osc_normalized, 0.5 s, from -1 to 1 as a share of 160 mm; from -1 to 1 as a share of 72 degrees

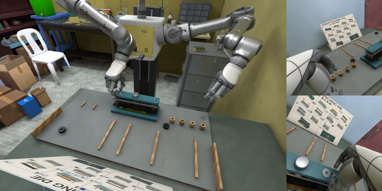R 612 46 115, 5 0 -100, 97 -25 5, 17, tips 16 27 122, 18 74 124, 7 47 80, -11 44 71. L 549 458 152, 0 -34 -94, -99 16 -6, 49, tips 13 -18 134, 25 -83 135, 7 -84 136, -11 -43 71. Base. Camera 1085 298 517, -75 -20 -63, -27 96 2

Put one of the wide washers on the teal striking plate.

[0.000, 0.016, 0.018, -0.006, -0.004, 0.000, 0.67, 0.000, 0.000, 0.000, 0.000, 0.000, 0.000, 0.000, 0.000, 0.000, 0.000, 0.000, 0.000, 0.000, 0.000, 0.000, 0.000, 0.000, 0.000, 0.05, 0.000, 0.000, 0.000, 0.000, 0.000, 0.000, 0.000, 0.000, 0.000, 0.000, 0.000, 0.000, 0.000, 0.000, 0.000]
